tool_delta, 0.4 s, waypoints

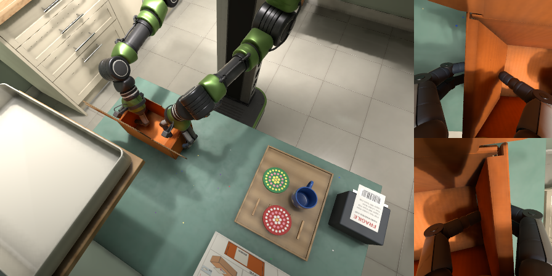R -326 732 397, -30 94 -14, -83 -18 53, 3, tips 0 -9 127, 12 11 129, -12 11 129. L -141 706 304, -13 96 -24, -87 0 50, 52, tips 0 35 137, 12 -34 138, -12 -34 138. Base. Camera 753, -5 91 40, 100 5 0

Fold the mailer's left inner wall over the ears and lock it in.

R498501503500500500497t500514491i500483488m500490495 L499495509500500500498t500498499i500500499m500500499 B500500500
